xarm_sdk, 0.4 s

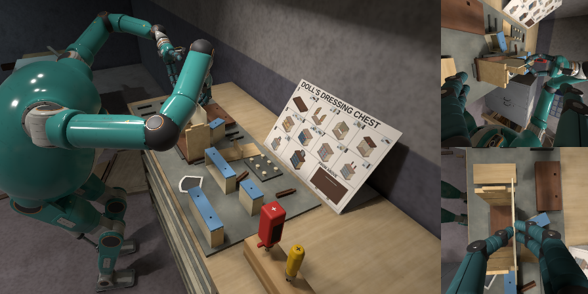R 517 -52 207, -4 38 -92, 97 25 6, 0, tips 0 -8 145, 12 7 146, -12 6 147. L 469 137 252, 25 -84 -48, 11 -47 88, 126, tips 0 84 140, 12 -83 141, -12 -83 142. Base. Camera 401 -963 689, 17 78 -60, 98 -22 0
right.set_servo_cartesian([517.0, -51.9, 207.5, 176.4, -22.3, 105.8])
right.set_gripper_position(0)
right.move_thumb(0.0, -7.8, 144.9)
right.move_index(11.5, 7.0, 145.8)
right.move_middle(-11.5, 6.1, 146.5)
left.set_servo_cartesian([468.8, 136.9, 251.9, 118.9, -1.7, 15.7])
left.set_gripper_position(850)
left.move_thumb(0.0, 84.4, 139.9)
left.move_index(11.5, -82.5, 141.5)
left.move_middle(-11.5, -82.9, 141.6)
base.move(0.0, 0.0, 0.0)

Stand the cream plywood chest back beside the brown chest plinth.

right.set_servo_cartesian([516.9, -51.8, 174.8, 176.4, -22.4, 105.9])
right.move_thumb(0.0, 10.3, 135.4)
right.move_index(11.5, -5.9, 139.4)
right.move_middle(-11.5, -8.9, 139.0)
left.move_thumb(0.0, 83.9, 140.5)
left.move_index(11.5, -82.7, 141.6)
left.move_middle(-11.5, -83.0, 141.5)
base.move(-0.2, 0.2, 0.0)
